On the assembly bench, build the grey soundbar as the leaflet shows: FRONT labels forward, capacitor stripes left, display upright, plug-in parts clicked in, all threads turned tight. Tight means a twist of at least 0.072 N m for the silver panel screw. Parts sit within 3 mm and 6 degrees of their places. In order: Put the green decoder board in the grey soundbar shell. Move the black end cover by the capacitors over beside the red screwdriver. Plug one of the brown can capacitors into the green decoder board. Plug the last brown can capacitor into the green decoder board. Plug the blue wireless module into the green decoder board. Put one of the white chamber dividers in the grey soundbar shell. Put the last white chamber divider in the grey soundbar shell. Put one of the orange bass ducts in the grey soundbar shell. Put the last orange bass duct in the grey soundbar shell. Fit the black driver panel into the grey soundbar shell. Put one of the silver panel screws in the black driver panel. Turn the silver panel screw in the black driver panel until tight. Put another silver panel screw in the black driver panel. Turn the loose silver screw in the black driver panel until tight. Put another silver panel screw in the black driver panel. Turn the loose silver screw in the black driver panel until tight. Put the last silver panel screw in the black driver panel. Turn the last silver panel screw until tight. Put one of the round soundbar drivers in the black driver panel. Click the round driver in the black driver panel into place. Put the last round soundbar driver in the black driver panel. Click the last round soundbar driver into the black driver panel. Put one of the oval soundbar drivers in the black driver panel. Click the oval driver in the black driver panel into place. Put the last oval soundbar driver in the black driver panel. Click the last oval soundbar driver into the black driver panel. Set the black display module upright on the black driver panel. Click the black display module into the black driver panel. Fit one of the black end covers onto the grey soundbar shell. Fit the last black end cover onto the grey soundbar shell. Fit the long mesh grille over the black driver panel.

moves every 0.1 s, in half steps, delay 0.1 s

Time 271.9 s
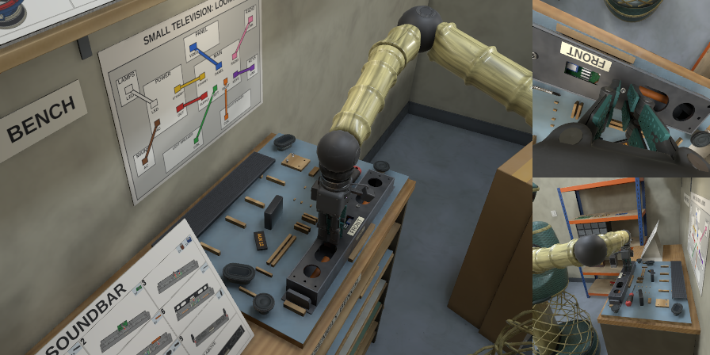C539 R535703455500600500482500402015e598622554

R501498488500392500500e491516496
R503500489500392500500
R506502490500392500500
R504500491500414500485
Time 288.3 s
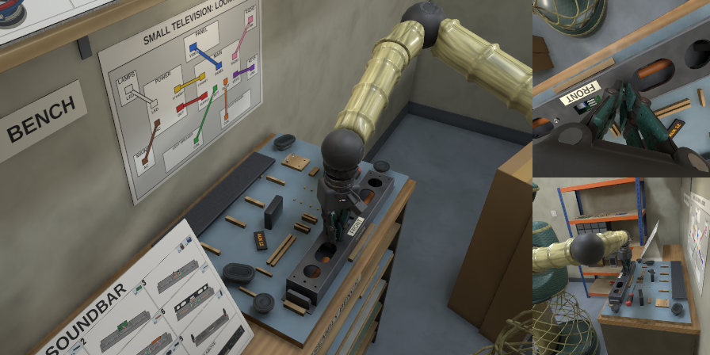C539 R538703457499600499400499495007e601618556

R510500497501602497500
R509500495499602498500
R508500493500602500500
R507500492500604500500e499486494
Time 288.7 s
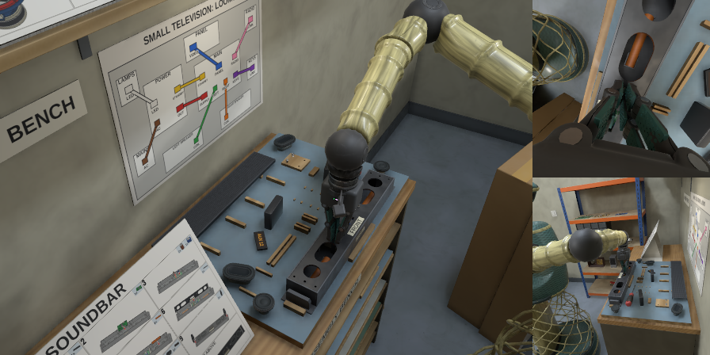C539 R540703456499600499431500572007e602614555

R507500492500602500500e498486492
R504500491500602500500e497482490
R503500489499602498500e493484488
R501500488499604498500e493484488
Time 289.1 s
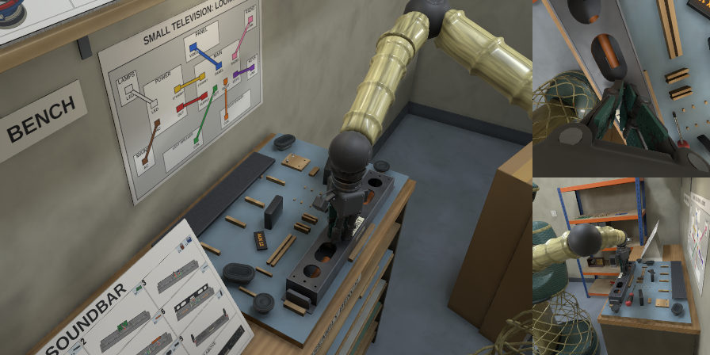C539 R541703454500600499500501600008e601611553

R499500489500604500500e492484486
R497500490502604499500
R494500489500604500500
R493500492500604500500
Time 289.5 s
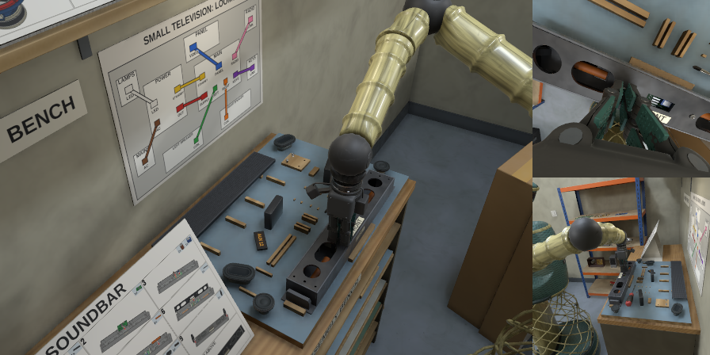C539 R540703452500600500562500578008e599606549

R492500493500606500500e493480483
R490500494500608500500e494482485
R489500497500606500500e496480484
R490500499500602500500e498476483
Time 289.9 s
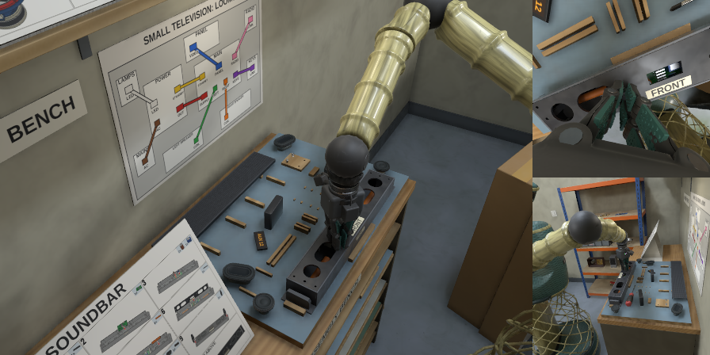C539 R538703451500600499599500511008e598602546

R493500499500568500500e498484488
R497500499500526500500
hold
hold
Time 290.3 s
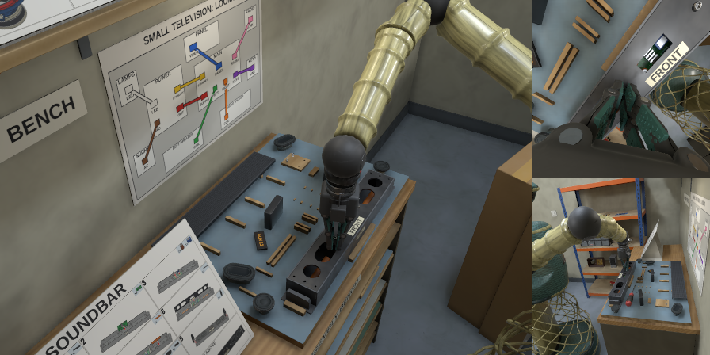C539 R538703451500600499598500481007e598599544

R500500500500500500510
R500500500500500500507
hold
hold
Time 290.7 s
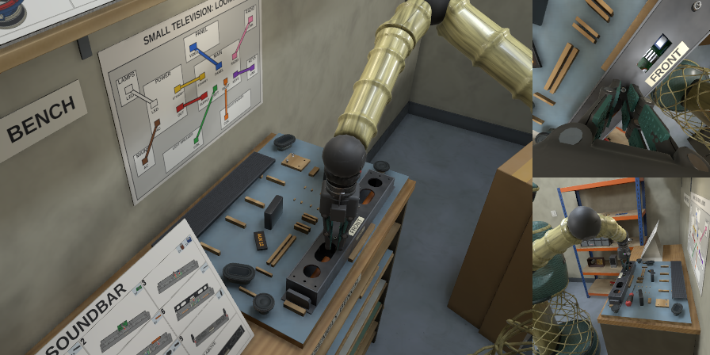C539 R538703451500600499598500481014e598599544

R500500500
R500484504500496500500
R499466510500490500500
R496466530500476500500
R492484552500458500500
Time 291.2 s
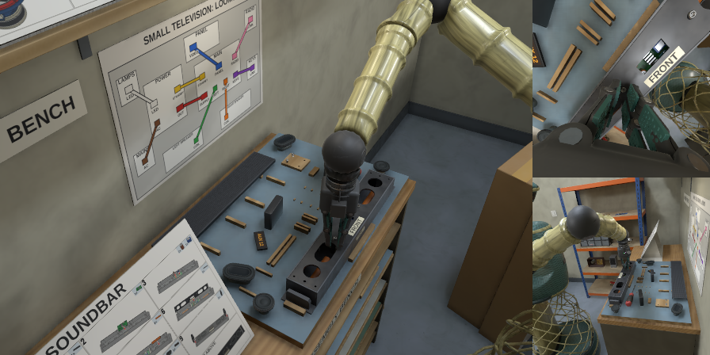C539 R537698454500600499599500490015e602598547

R486500578500442500500
R483504594500428500500e546544559
R484506600500422500500
R483506603500418500500
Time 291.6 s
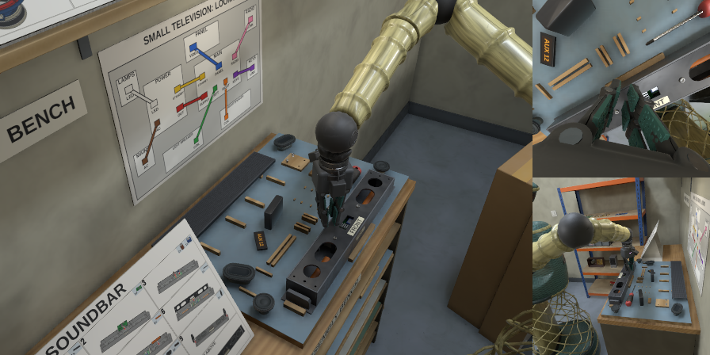C539 R534698470500600499595500532015e611606559

R483506603501418502500
R484506600501420502500
R484506600501422502500
R484508600500422500503
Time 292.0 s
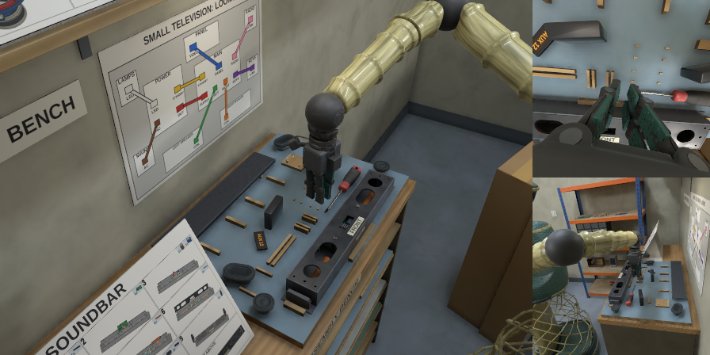C539 R530700495500600499554501584014e622613568

R484510600500422500500e540536531
R483510598501422502500e535536527
R484512600501422502500
R484510597501422502500
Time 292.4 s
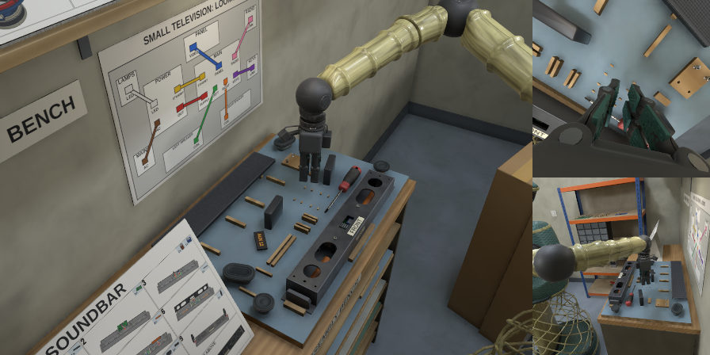C539 R527702518500600499499501600018e630621574

R484512597501420502500
R483512598501420502500
R483512594501424502500
R485510586503432501500
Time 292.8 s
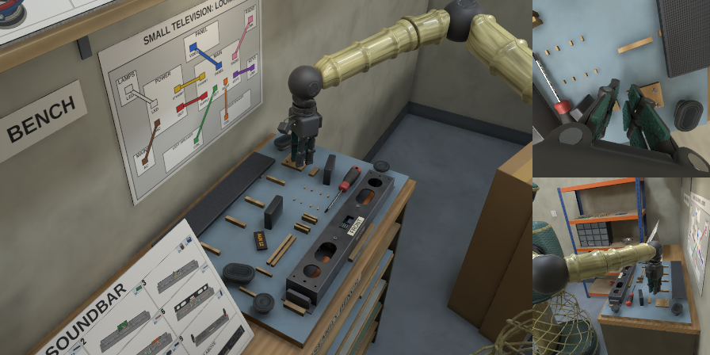C539 R524704536500600498450501586018e635625577

R488508570503442501500
R491506555501454502500
R493504538501468502500
R495502523501480502500
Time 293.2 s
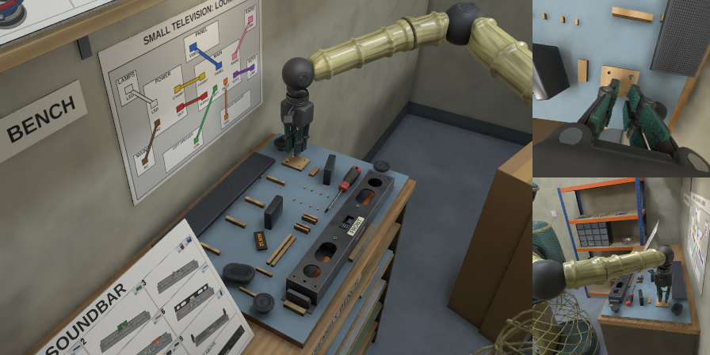C539 R522707551500600499420501560018e637627578

R497500511503490501500
R500500504502496499500
R500498500500498500500
hold
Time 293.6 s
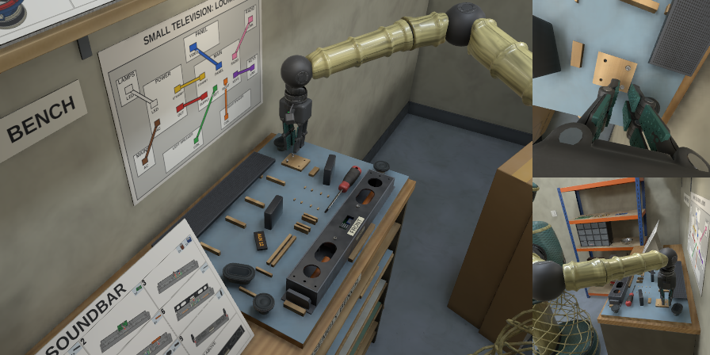C539 R521707554500600500416500554018e637628578

hold
hold
R503514501
R504528503
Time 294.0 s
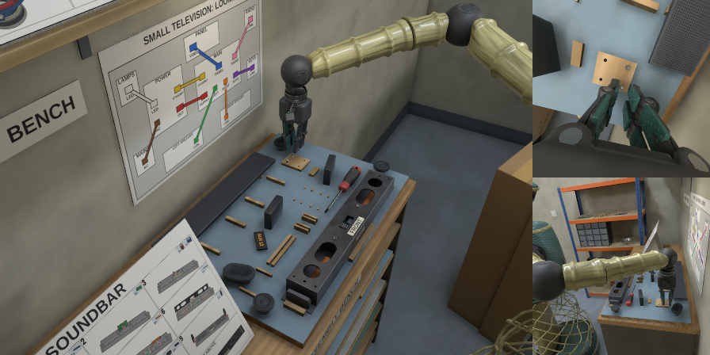C539 R521709554500600499416500554018e637628578

R503530501
R502520499e499516503
R501508497e501510502
hold
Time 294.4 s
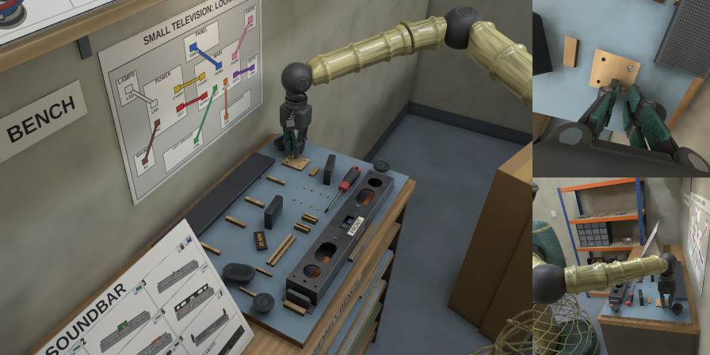C539 R522713554500600499416500554018e637630579

hold
R500500500500500500482
hold
hold
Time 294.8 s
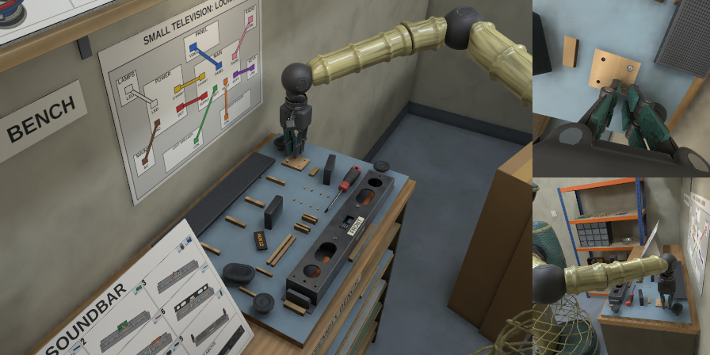C539 R522713554500600499416500554008e637630578

hold
R501498497
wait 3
R499488498
R501474497
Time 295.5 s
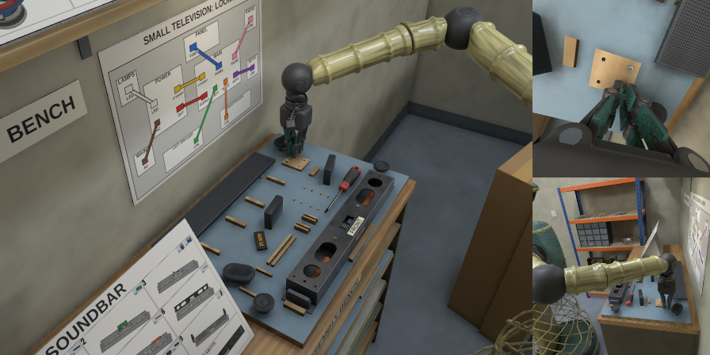C539 R522712554500600499416500554008e637630578

R500462491500496500500
R498460480500488500500
R499470455502474499500
R499484430502460499500
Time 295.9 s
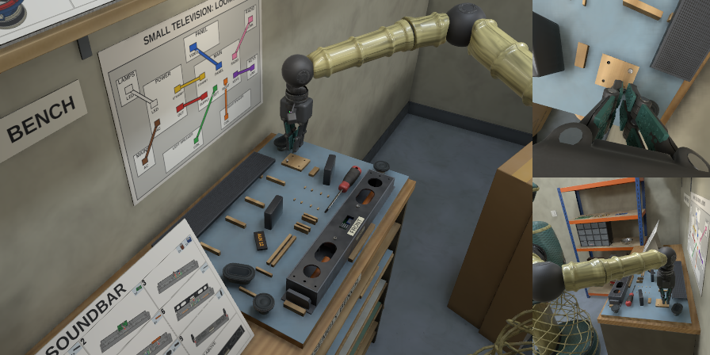C539 R521704548500600500409500542008e636627578

R496490409500446500500
R496488395498438501500
R495488391500436500500
R495488391500436500500e457494480
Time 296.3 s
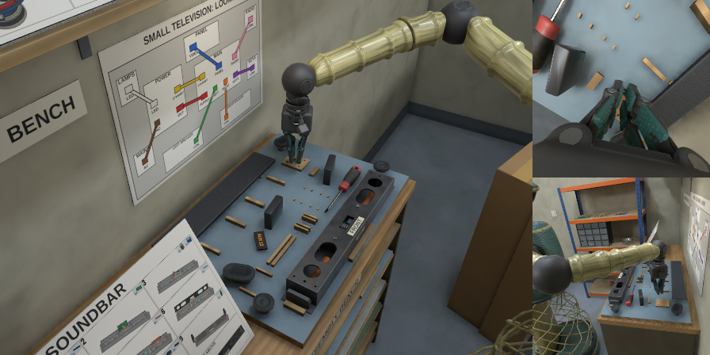C539 R520703529500600500400500503008e629624574

R495490391499436498500
R496492393497436499500
R495490391498436501500
R497490390498436501500
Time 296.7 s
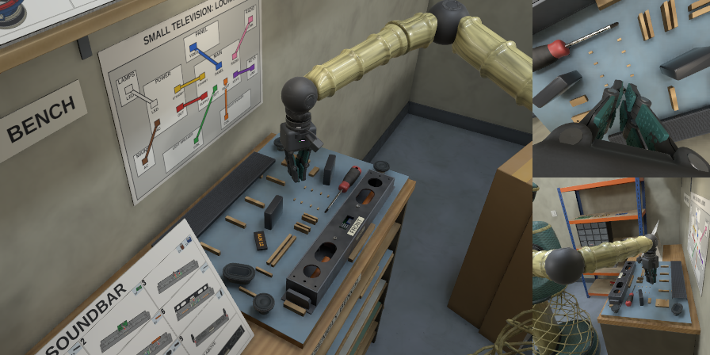C539 R519701505500600500410500457008e619622569

R495490391500436500500
R495492391500436500500
R495492391500436500500e441498459
R496494393498436501500
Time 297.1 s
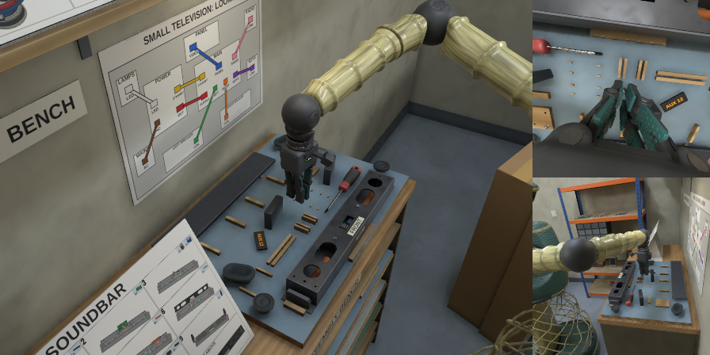C539 R518699482500600500441500420008e607620560

R496496393498436501500
R495496391500436500500
R495496391500436500500
R495496391498436501500
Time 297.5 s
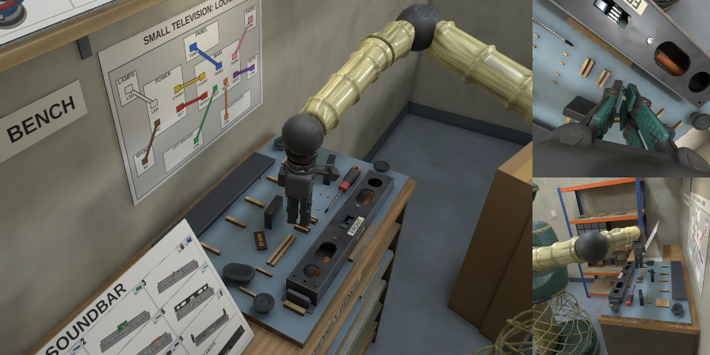C539 R517698455500600500491500400008e593619549

R496496393498436501500
R496498393500438500500
R495496398500440500500e445508437
R496496409500446500500
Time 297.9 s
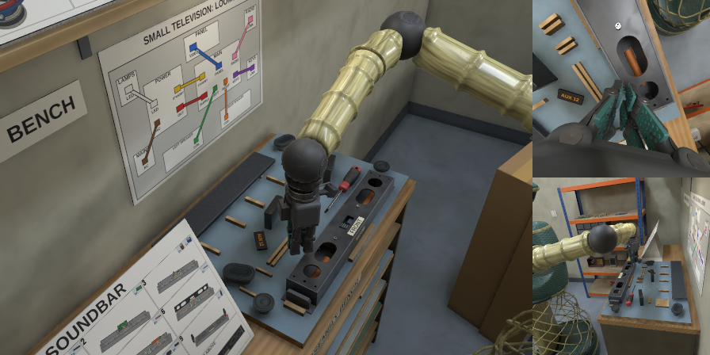C539 R516697436500600500531500405008e581619534

R498498426498456501500
R498498442498466501500
R498498462498478501500
R499498478500488500500
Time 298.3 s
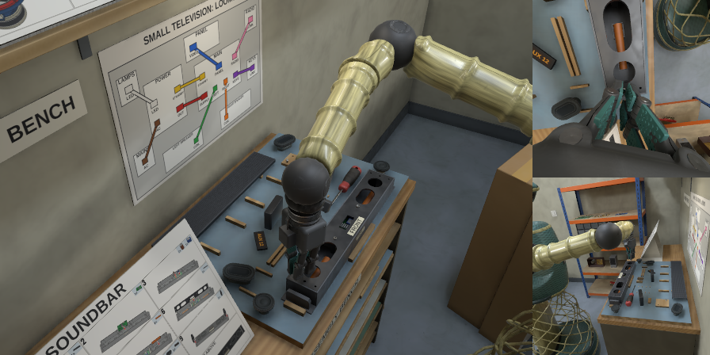C539 R516697423500600500555500417008e574620526

R500498491500494500500
R500498496500496500500
R501500497
hold
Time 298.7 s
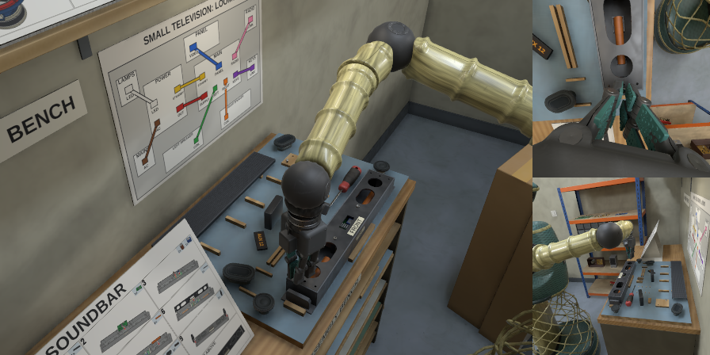C539 R515697421500600500558500419008e574620524

hold
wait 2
R501510497
R501518497
R499520498
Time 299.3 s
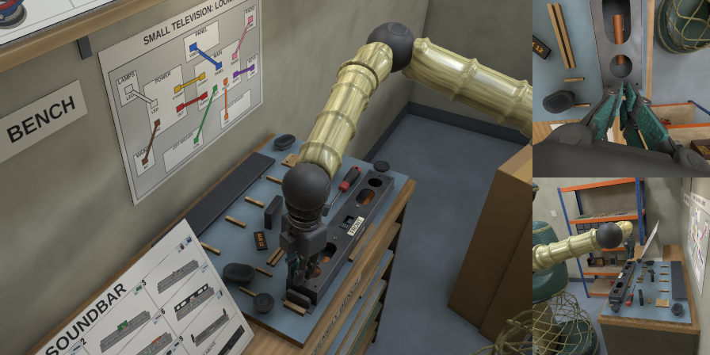C539 R516699421500600500558500418008e573621524

R499514498
R502508499
hold
R500500500
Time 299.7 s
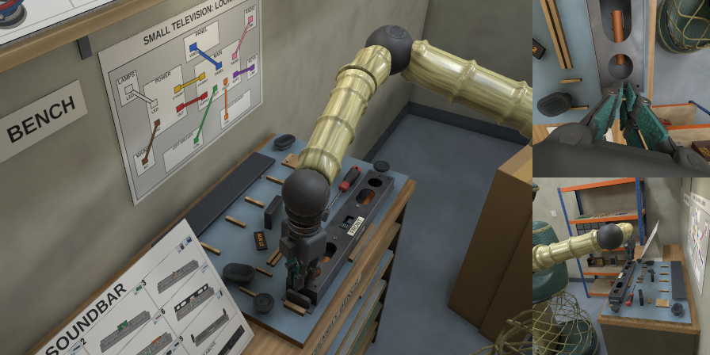C539 R516701421500600500558500418008e573622524

hold
hold
R500504500
R500506500
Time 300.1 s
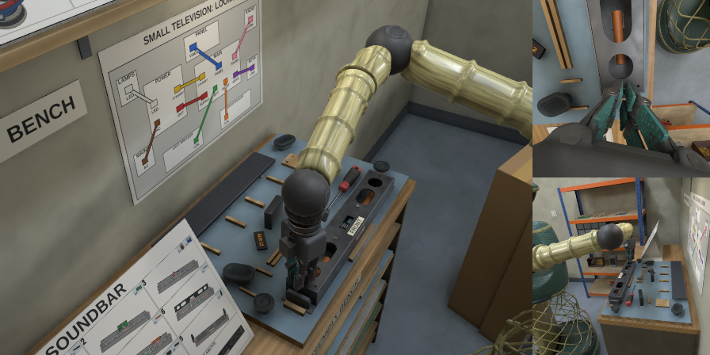C539 R515701421500600500558500418008e573622524

hold
hold
R502500499
hold
hold
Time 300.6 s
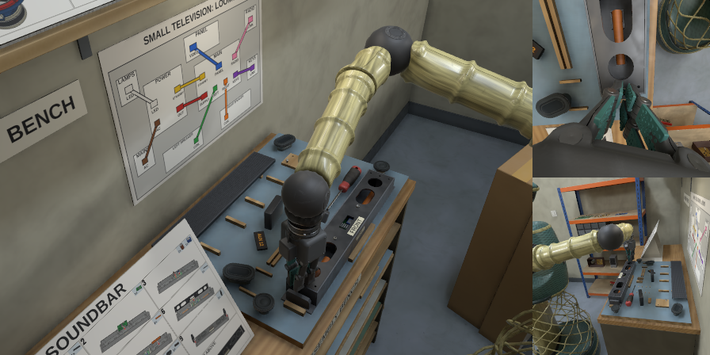C539 R516702421500600500558500418008e573622524

hold
R497506499
R497510499
hold
R500502500
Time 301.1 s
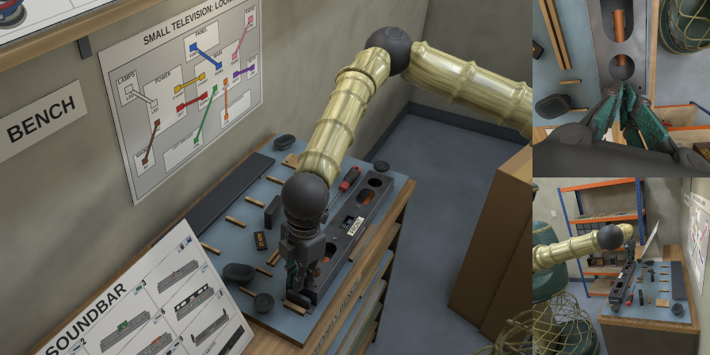C539 R515703421500600500558500418008e572623524

hold
hold
R499502503500544500500
R498502508500590500500
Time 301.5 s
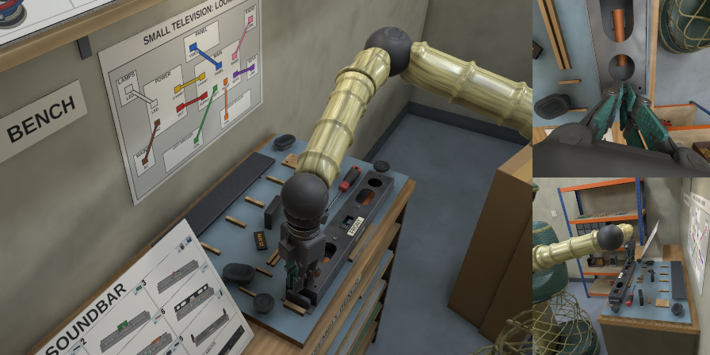C539 R515703421500600500548500412008e573622524

R499502510500608500500e506486503
R499502512500608500500e507486505
R501502511500606500500e506484503
R503502510502602499500
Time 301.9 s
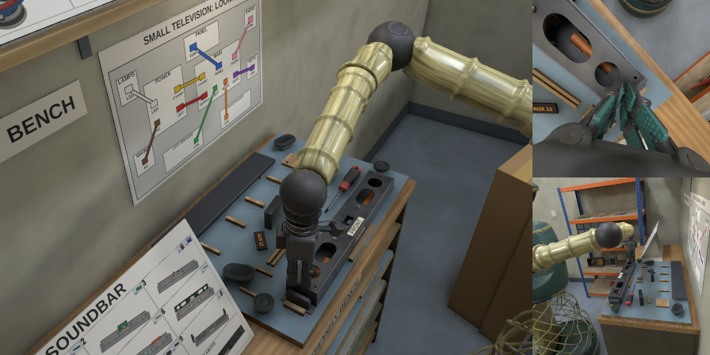C539 R515703424500600499461499408008e574618525

R507502508502602499500
R508502507500602500500
R508502507500602500500
R510502506502604499500
